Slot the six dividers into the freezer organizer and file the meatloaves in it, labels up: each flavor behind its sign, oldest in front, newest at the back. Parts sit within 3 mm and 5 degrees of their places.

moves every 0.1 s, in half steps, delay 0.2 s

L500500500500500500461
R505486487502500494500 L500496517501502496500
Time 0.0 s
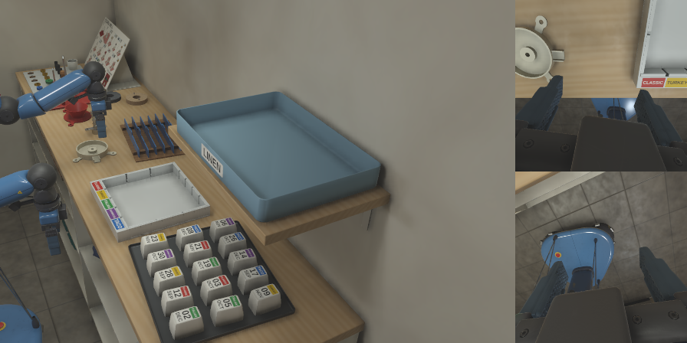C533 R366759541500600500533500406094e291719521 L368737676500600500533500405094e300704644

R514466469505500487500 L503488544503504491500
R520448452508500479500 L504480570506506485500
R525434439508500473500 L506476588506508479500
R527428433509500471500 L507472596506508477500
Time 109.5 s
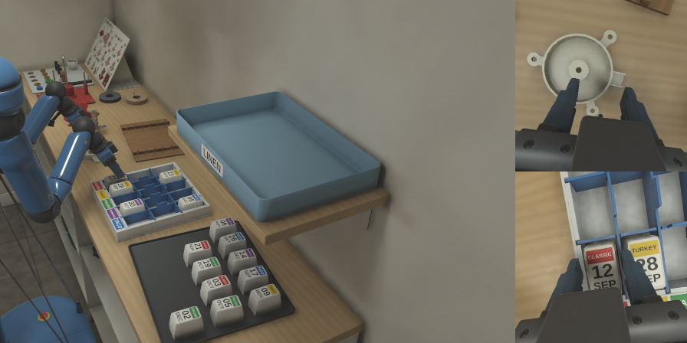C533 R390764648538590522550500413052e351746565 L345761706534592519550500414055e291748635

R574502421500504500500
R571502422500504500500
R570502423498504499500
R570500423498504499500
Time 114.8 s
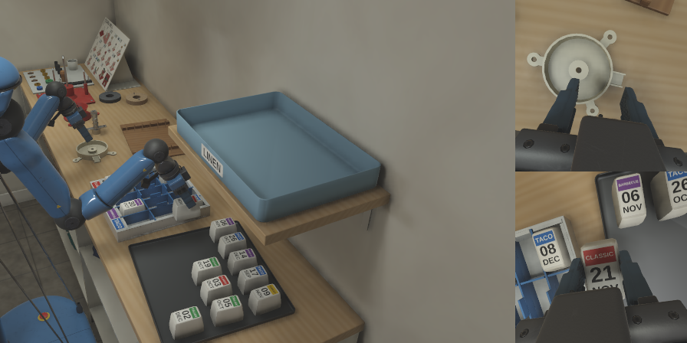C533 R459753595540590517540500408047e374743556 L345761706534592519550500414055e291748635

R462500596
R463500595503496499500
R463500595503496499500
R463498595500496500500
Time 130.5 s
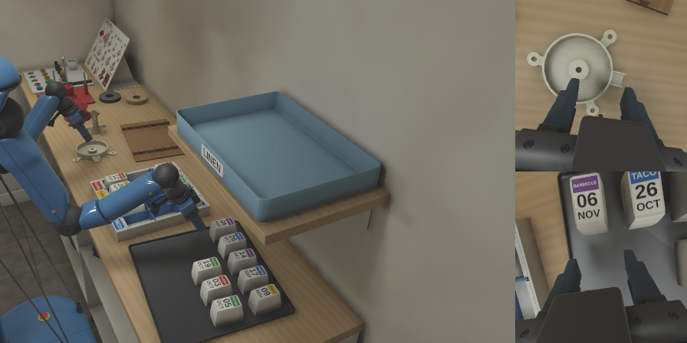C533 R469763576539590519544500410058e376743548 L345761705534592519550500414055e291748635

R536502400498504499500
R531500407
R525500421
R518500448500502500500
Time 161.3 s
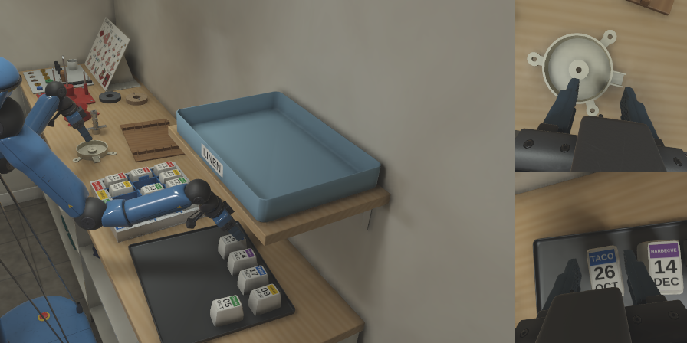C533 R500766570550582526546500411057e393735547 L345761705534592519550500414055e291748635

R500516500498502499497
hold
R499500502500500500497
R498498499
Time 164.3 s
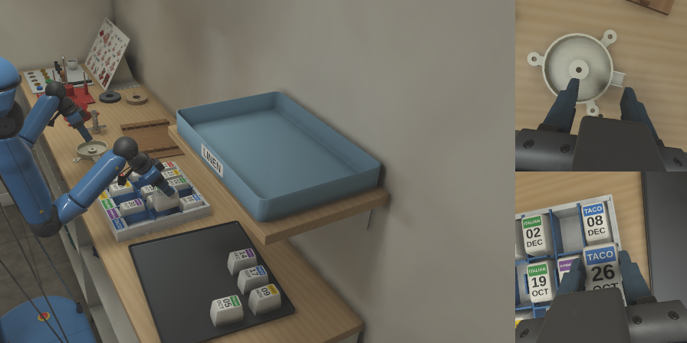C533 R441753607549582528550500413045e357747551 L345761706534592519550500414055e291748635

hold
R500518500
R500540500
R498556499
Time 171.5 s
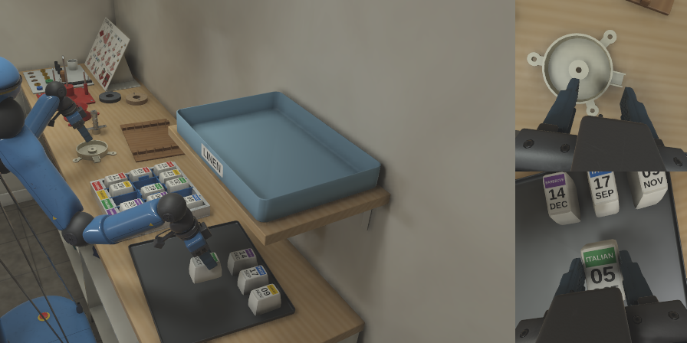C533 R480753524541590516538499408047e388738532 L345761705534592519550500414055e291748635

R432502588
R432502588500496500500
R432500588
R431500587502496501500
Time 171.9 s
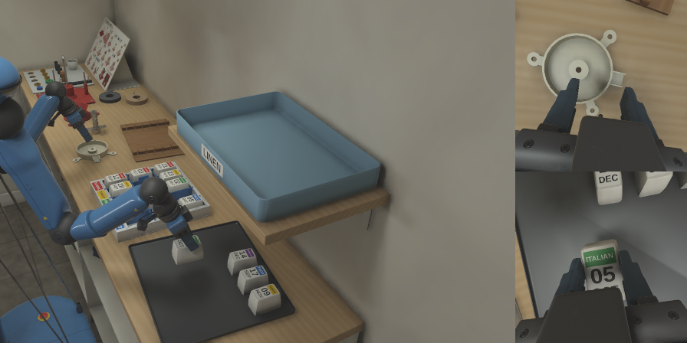C533 R465753543540590517540500408047e375744540 L345761705534592519550500414055e291748635

R431502587502496501500
R432502585500496500500
R433500586500496500500
R433500586502496501500
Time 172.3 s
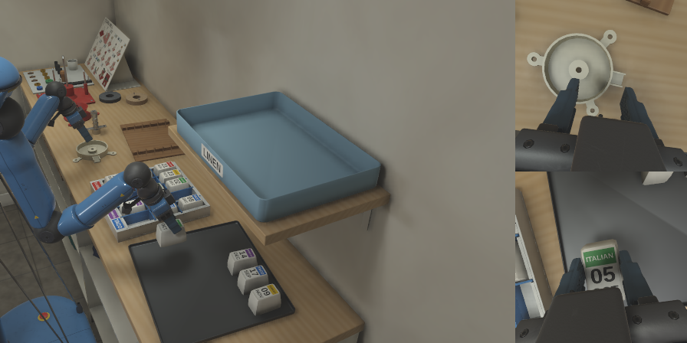C533 R450754562540590518542500409047e362747545 L345761705534592519550500414055e291748635

R433502586502496501500
R433502586502496501500
R432500588500496500500
R432502588500496500500
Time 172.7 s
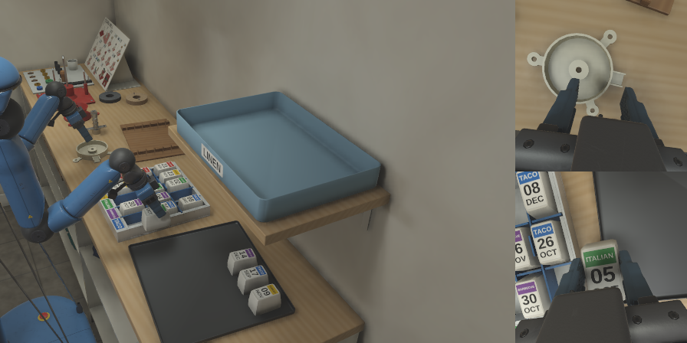C533 R436754581539590519545500411047e353748546 L345761705534592519550500414055e291748635

R433500586502496501500
R433500586502496501500
R433502586502496501500
R434502584500496500500
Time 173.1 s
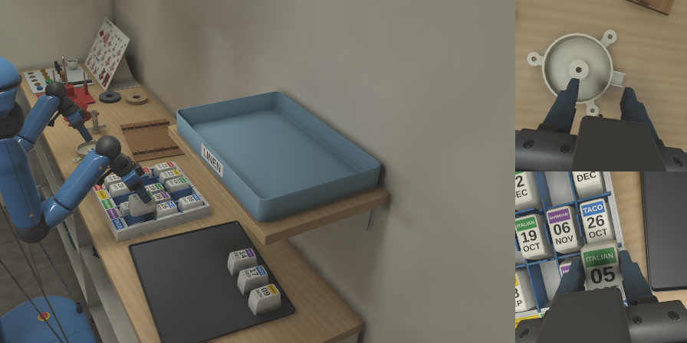C533 R423755598539590520547499412047e349748546 L345761705534592519550500414055e291748635

R442500575500496500500
R455500559
R475500534
hold
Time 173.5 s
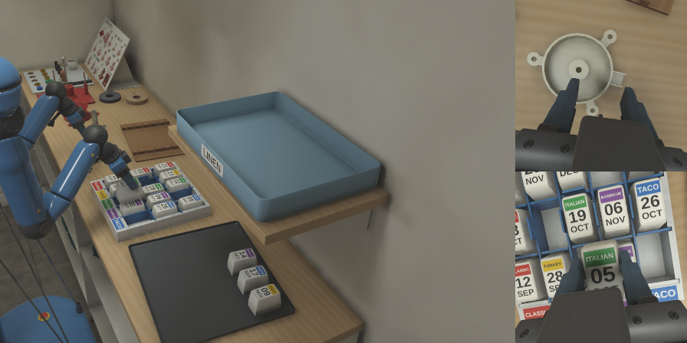C533 R407755619539590521549499413047e350748550 L345761705534592519550500414055e291748635

R500498500
hold
hold
hold
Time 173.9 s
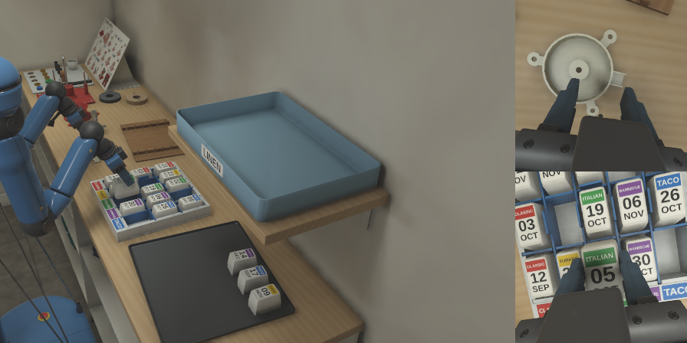C533 R404755623538590521549500413047e351748552 L345761706534592519550500414055e291748635

R500520500500498500500
R502542501
R501558498
R499562497
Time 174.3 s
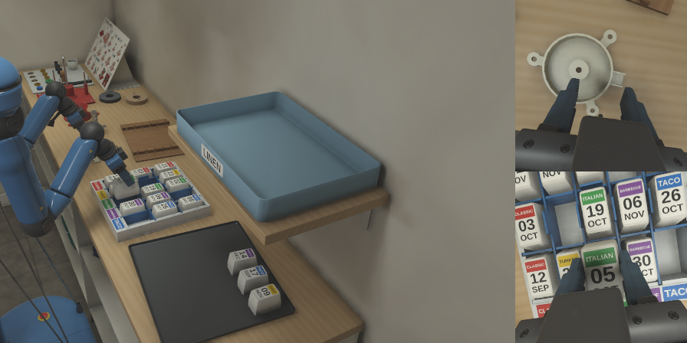C533 R404757623538590522550500413047e350748551 L345761706534592519550500414055e291748635

R498550499
R500532500
R500514500
hold
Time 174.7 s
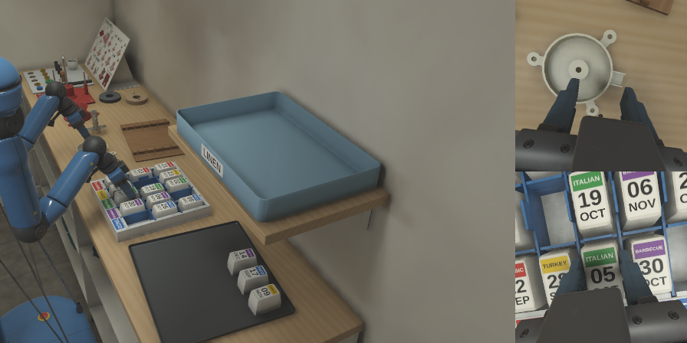C533 R404770623538590522550500413047e347748545 L345761705534592519550500414055e291748635

R498500499
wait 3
R497500501
hold
R498502499500500500506
hold
hold
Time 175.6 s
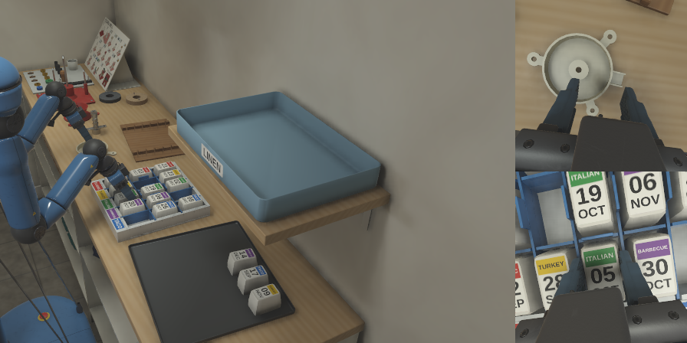C533 R404772623538590522550500413047e347748544 L345761705534592519550500414055e291748635

hold
R500494500
R500468500
R507444497500500500506
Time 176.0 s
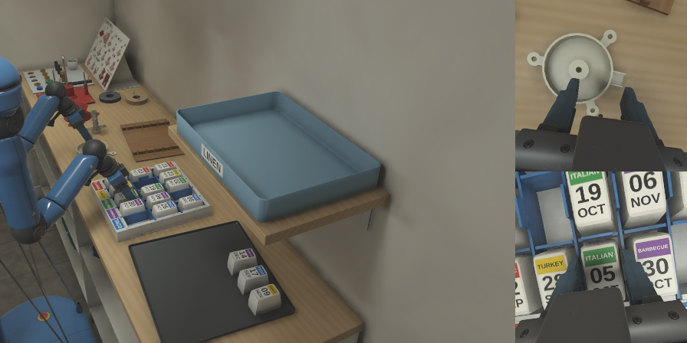C533 R404772623538590522550500413053e347748544 L345761705534592519550500414055e291748635

R536452475500502500500
R570472451501504498500
R586488440502504497500
R590498438502504497500
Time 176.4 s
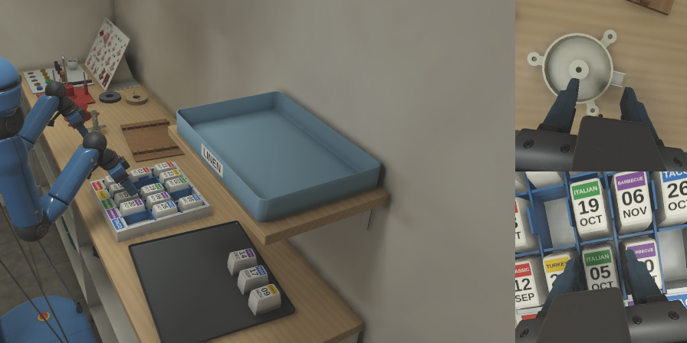C533 R407763621538590522550500413059e349748547 L345761706534592519550500414055e291748635

R590502438502504497500
R589502439500504496500
R589502439500504496500
R590502440500504496500
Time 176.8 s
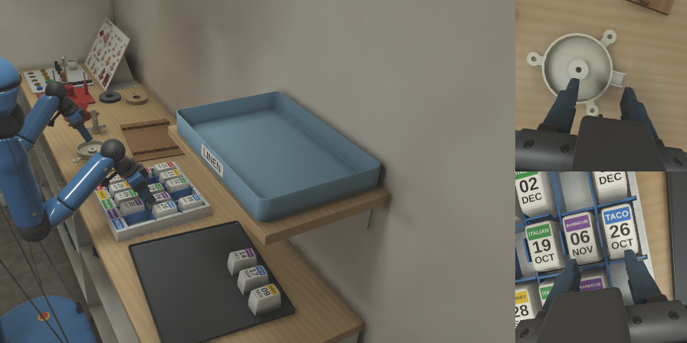C533 R427762607540589522547501412059e351748547 L345761705534592519550500414055e291748635

R589502439500504496500
R589502439502504497500
R590502438502506497500
R590500438500506496500
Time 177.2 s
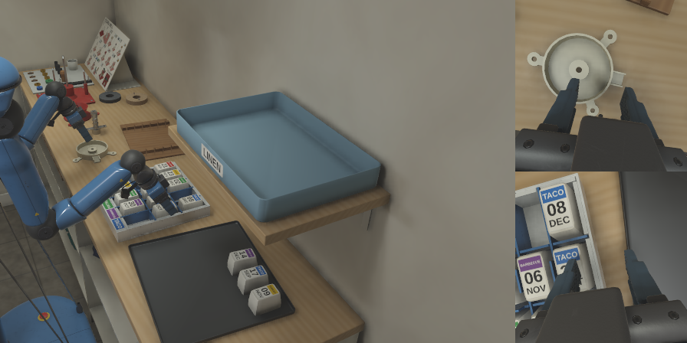C533 R446762594543587522545500411059e357748549 L345761706534592519550500414055e291748635

R589500439500504496500
R589500439500504496500
R589502439500504496500
R589502439502504497500
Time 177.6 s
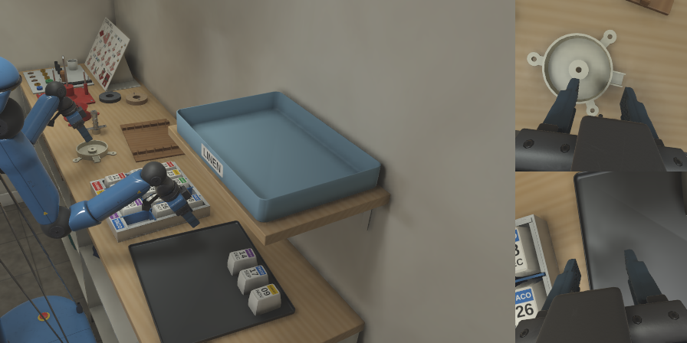C533 R466763580546586522542500409059e369745549 L345761705534592519550500414055e291748635

R589502439502504497500
R589500439500504496500
R589500439500504496500
R586500440500504496500
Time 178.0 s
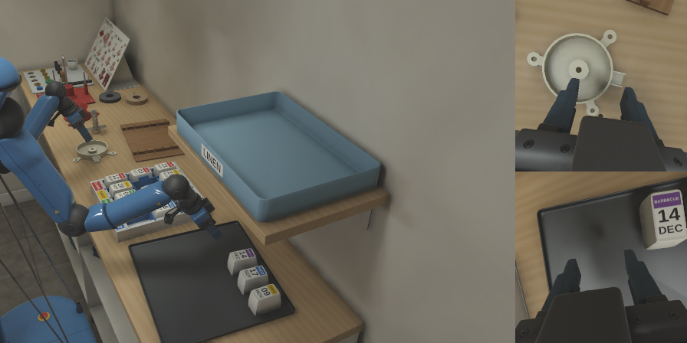C533 R486763566549585521539501408059e383741546 L345761705534592519550500414055e291748635

R575500450500504496500
R559500461502504497500
R532500478501502498500
hold
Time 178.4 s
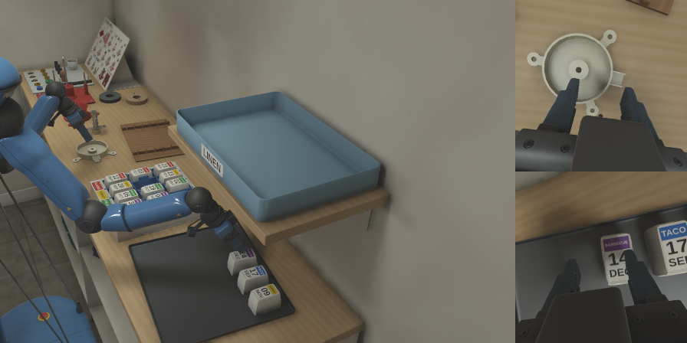C533 R505764553552583521537500407059e396733542 L345761705534592519550500414055e291748635

hold
hold
hold
hold
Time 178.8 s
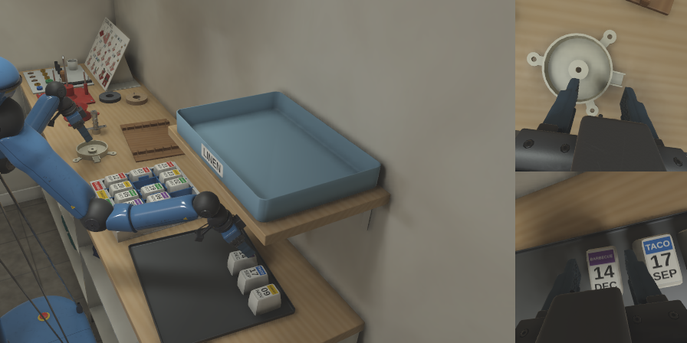C533 R509764550553583521536500407059e400731541 L345761705534592519550500414055e291748635

R500516500500500500497
R499530502
R499534502
R499532502500502500500
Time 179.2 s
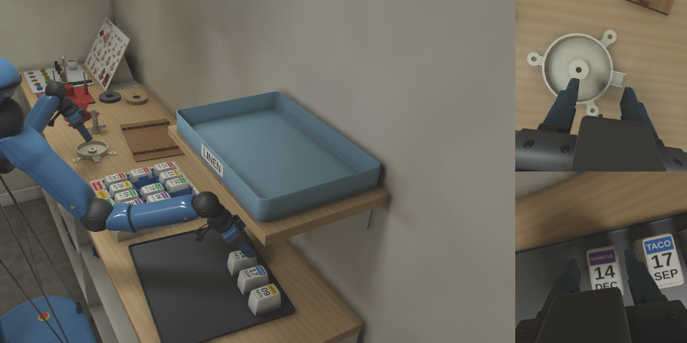C533 R509765550553583520536500407059e399731541 L345761705534592519550500414055e291748635

R498520499
R498504499500500500497
hold
R500500500500500500497
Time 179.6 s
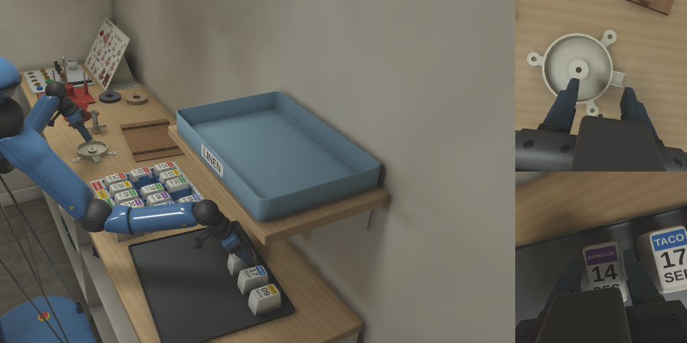C533 R509772550553583520535500406056e398732541 L345761705534592519550500414055e291748635

R500500500
R500498500500500500497
hold
R500500500500500500497
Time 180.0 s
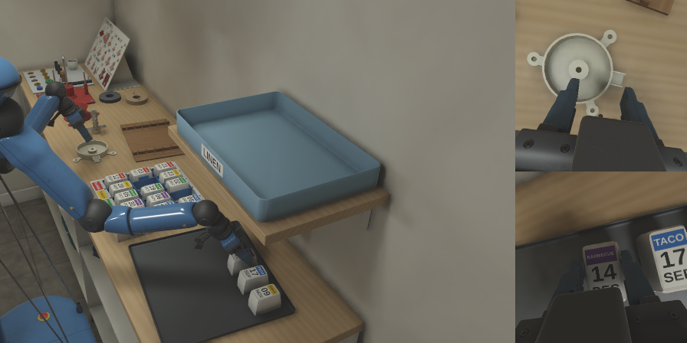C533 R509772550553583520535500406050e398732541 L345761705534592519550500414055e291748635

hold
hold
hold
R500470500
R500440500
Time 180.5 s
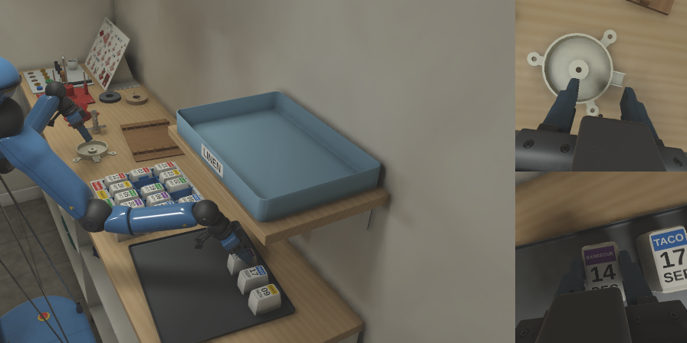C533 R509772550553583520535500406047e398732541 L345761705534592519550500414055e291748635

R497416505
R489410514
R471436543500498500500
R452472571500496500500
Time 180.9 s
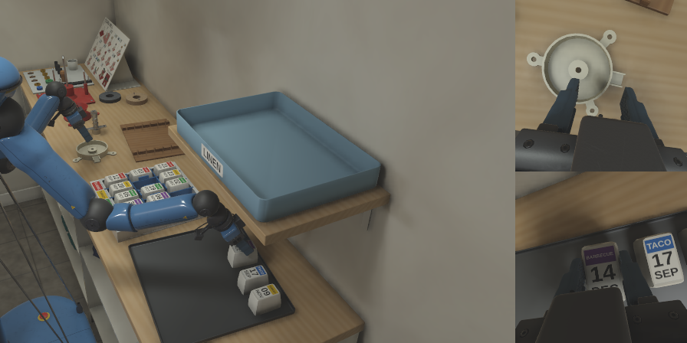C533 R509761551552583520535500406046e400731541 L345761705534592519550500414055e291748635

R443494585500494500500
R442498587501494498500
R441502586501494498500
R442502584500496500500
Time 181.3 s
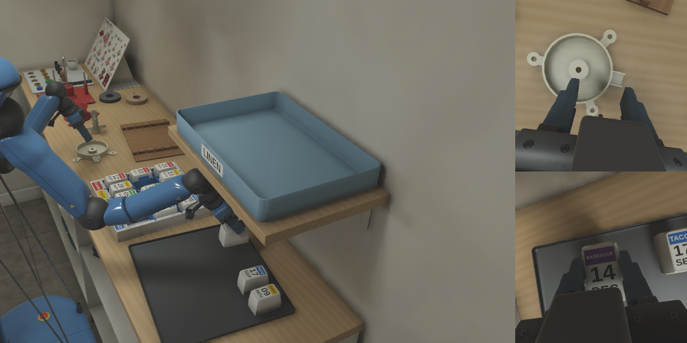C533 R500752564552583521538500407046e395734546 L345761705534592519550500414055e291748635

R442500584500496500500
R443500585500494500500
R443502585500494500500
R442502584500496500500
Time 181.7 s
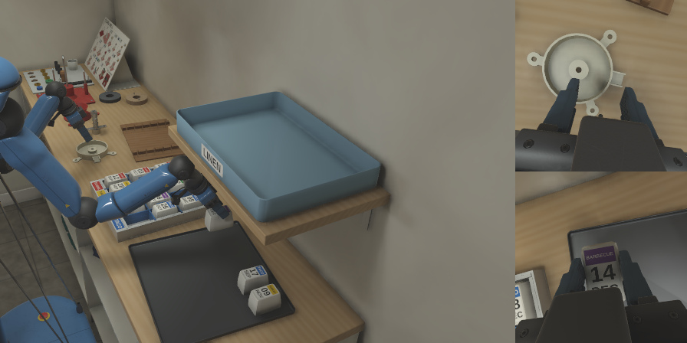C533 R488753581552583523540500409046e386739553 L345761705534592519550500414055e291748635

R442502584500496500500
R442500584502494501500
R442500584502494501500
R443500585500494500500
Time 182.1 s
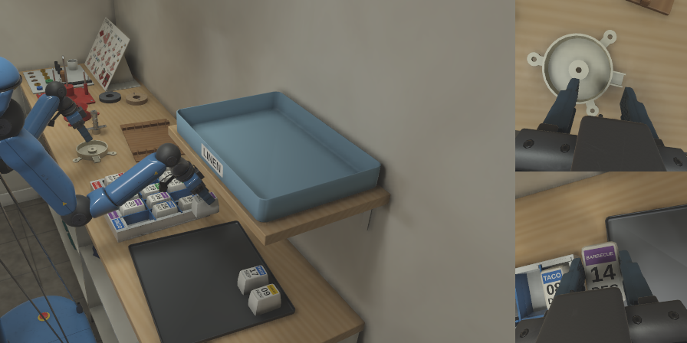C533 R474754602551582524544499410046e379741558 L345761705534592519550500414055e291748635

R442502584500494500500
R443502582
R452500571500496500500
R461498556
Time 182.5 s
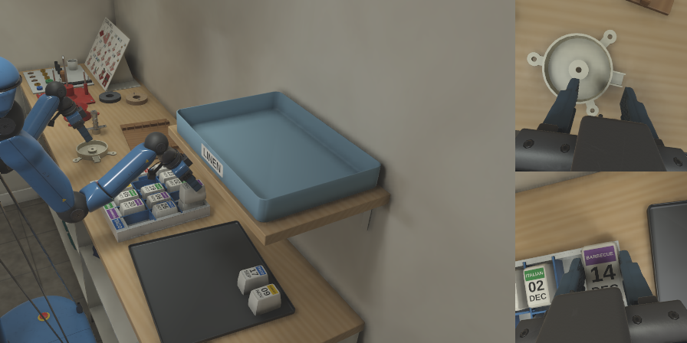C533 R461754621550583527548500412046e374742563 L345761705534592519550500414055e291748635

R477498530
R492500509502498501500
hold
R502498497
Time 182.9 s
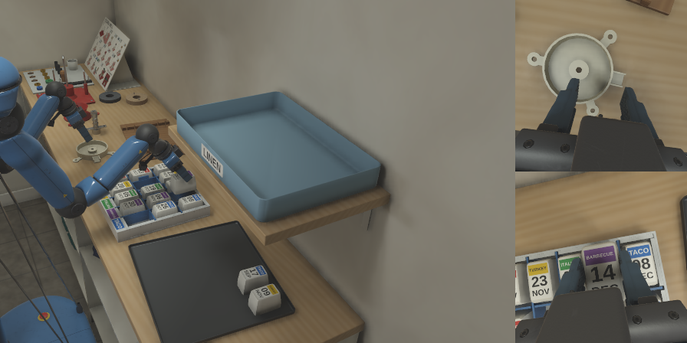C533 R453755633549583527549499413046e372741567 L345761706534592519550500414055e291748635

R501500498
R500518500
R500542500
R500558500
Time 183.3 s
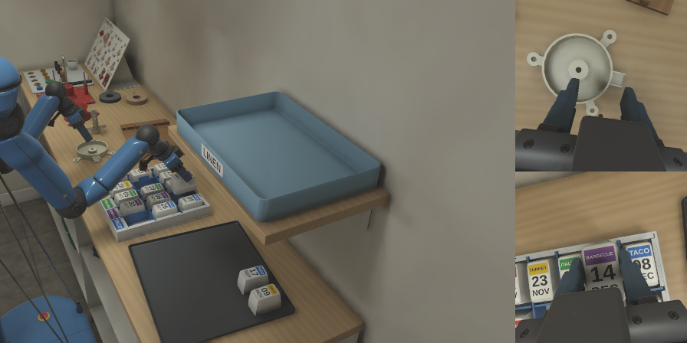C533 R453755633549583528550500413046e372741567 L345761705534592519550500414055e291748635

R500562500
R500550500
R498532499
R498514499
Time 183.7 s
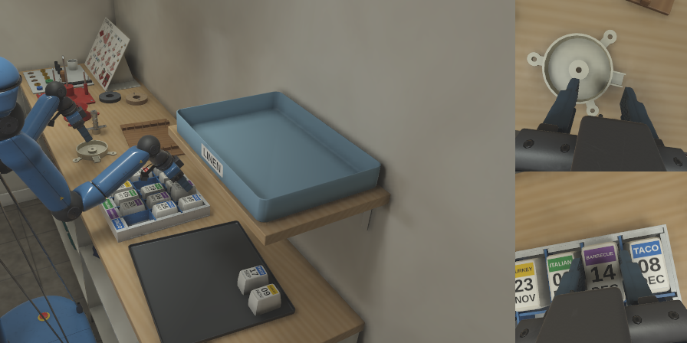C533 R453767634549583528550500413046e369743565 L345761705534592519550500414055e291748635

hold
R498502499
hold
R498502499500500500506
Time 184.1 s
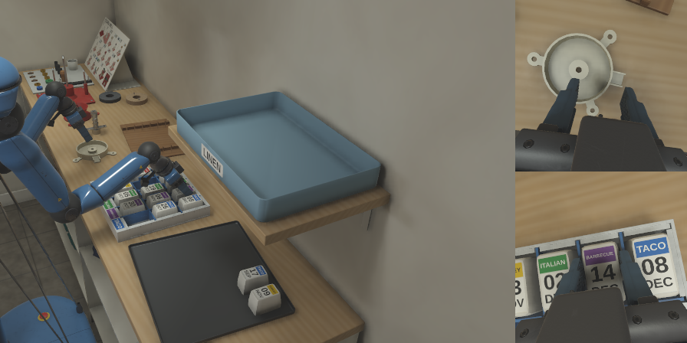C533 R453771633549582528550500413047e368743564 L345761705534592519550500414055e291748635

hold
hold
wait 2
R500500500
R500494500
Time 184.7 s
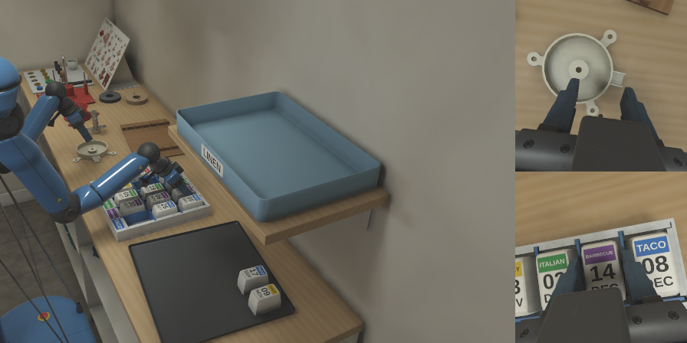C533 R453772633549582528550500413053e368743563 L345761705534592519550500414055e291748635

R500470500
R503448495500500500506
R523452467
R541468436
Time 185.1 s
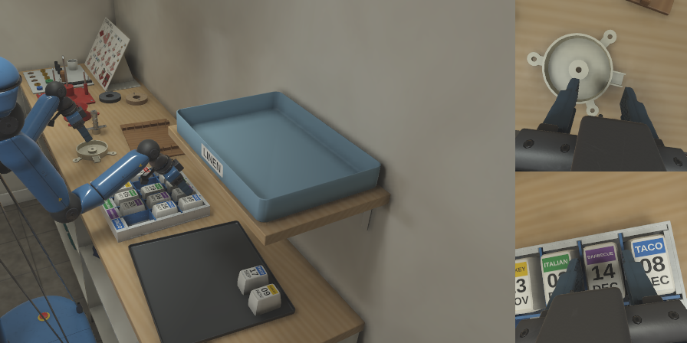C533 R453767633549582529550500413058e368743564 L345761705534592519550500414055e291748635

R552486419500502500500
R554498411500504500500
R554502411
R555502414498502499500
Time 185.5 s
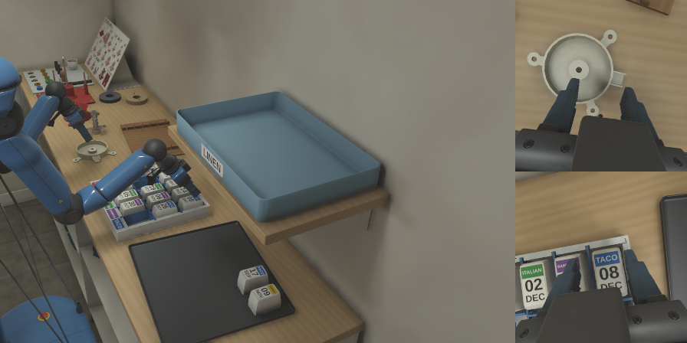C533 R462761619549582528549501413059e372743561 L345761706534592519550500414055e291748635

R555502414498504499500
R553502413
R555500414500502500500
R555500414500504500500
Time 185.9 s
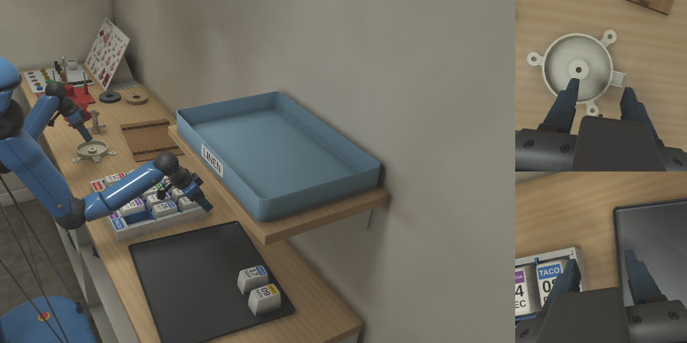C533 R474762599550582527547500412059e375743556 L345761706534592519550500414055e291748635

R556502412
R556502412
R553500413500504500500
R553500413
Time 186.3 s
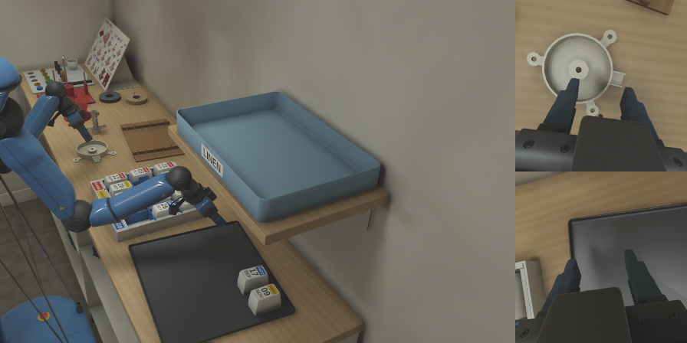C533 R487762580550582526546500411059e382741551 L345761705534592519550500414055e291748635

R555502414498502499500
R555502414498504499500
R553500413
R553500413500502500500
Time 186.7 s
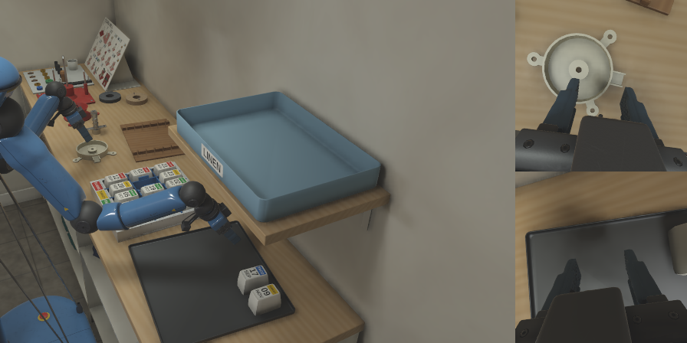C533 R499763561551582525544500410059e391737545 L345761705534592519550500414055e291748635

R556500412500504500500
R552500415
R545500427
R535500442498502499500
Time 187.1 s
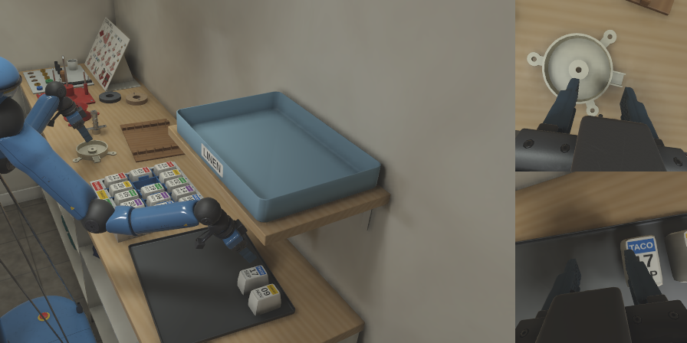C533 R511763541551583524542500409059e401729537 L345761705534592519550500414055e291748635

R520500468
R505498491
hold
hold
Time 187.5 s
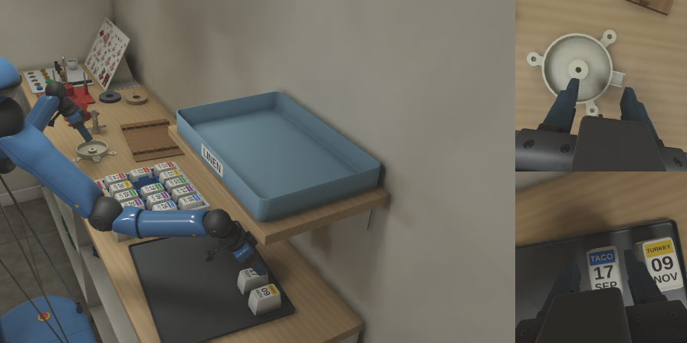C533 R518764531551583523541500409059e409722531 L345761705534592519550500414055e291748635

hold
hold
R500516500500500500497
R498530499
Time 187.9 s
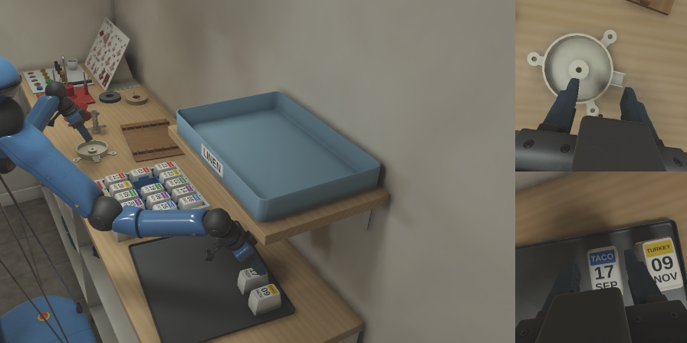C533 R517763531552583523541499409059e409722532 L345761706534592519550500414055e291748635

R497536501502502501500
R497532501
R500520500500500500497
R500506500
